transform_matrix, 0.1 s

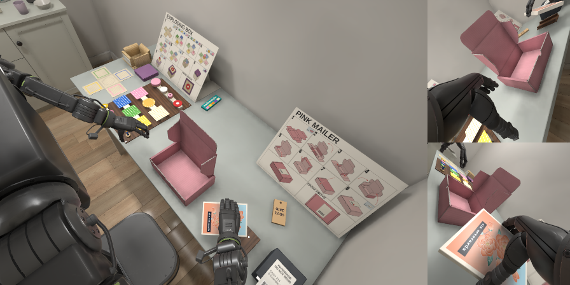R 381 -274 116, 29 24 -93, 64 66 38, 81, tips 14 -23 96, 18 92 102, 4 91 105, -10 91 101, -23 87 86. L 323 185 127, 11 -7 -99, -84 52 -13, 81, tips 13 10 103, 18 -89 104, 4 -90 105, -10 -90 102, -23 -88 86. Base. Camera 186 -382 858, 41 39 -82, 74 -67 5
right matrix: -0.706 0.645 0.292 0.381 0.707 0.664 0.243 -0.274 -0.037 0.378 -0.925 0.116; gripper: 0.081; thumb: 0.014 -0.023 0.096; index: 0.018 0.092 0.102; middle: 0.004 0.091 0.105; ring: -0.010 0.091 0.101; little: -0.023 0.087 0.086
left matrix: -0.529 -0.841 0.113 0.323 -0.849 0.524 -0.072 0.185 0.001 -0.134 -0.991 0.127; gripper: 0.081; thumb: 0.013 0.010 0.103; index: 0.018 -0.089 0.104; middle: 0.004 -0.090 0.105; ring: -0.010 -0.090 0.102; little: -0.023 -0.088 0.086
base: 0.000 0.000 0.000

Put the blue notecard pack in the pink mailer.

right matrix: -0.586 0.758 0.288 0.373 0.810 0.558 0.179 -0.255 -0.025 0.338 -0.941 0.114; thumb: 0.011 -0.020 0.097; index: 0.019 0.084 0.104; middle: 0.004 0.080 0.107; ring: -0.010 0.084 0.103
left matrix: -0.529 -0.841 0.113 0.323 -0.849 0.524 -0.071 0.185 0.001 -0.133 -0.991 0.127; thumb: 0.012 0.010 0.104; index: 0.018 -0.090 0.104; middle: 0.003 -0.090 0.106; ring: -0.010 -0.089 0.102; little: -0.023 -0.087 0.086
